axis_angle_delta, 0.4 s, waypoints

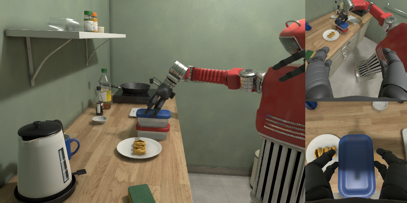R 463 -511 145, 36 -38 -86, -73 -69 0, 100, tips 18 -58 147, 18 58 147, -18 54 147, -18 -55 147. L 430 71 420, -25 -76 -60, -97 22 12, 126, tips 18 74 147, 18 -74 147, -18 -74 147, -18 74 147. Camera 1187 282 494, -65 -71 -27, -74 67 4

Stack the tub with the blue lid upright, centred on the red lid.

right position: -0.1 0.1 0.2; gripper: 12.6; thumb: 0.0 -1.3 0.0; index: 0.0 1.3 0.0; middle: 0.0 0.9 0.3; ring: 0.0 -0.9 0.3
left position: 0.0 0.0 0.0
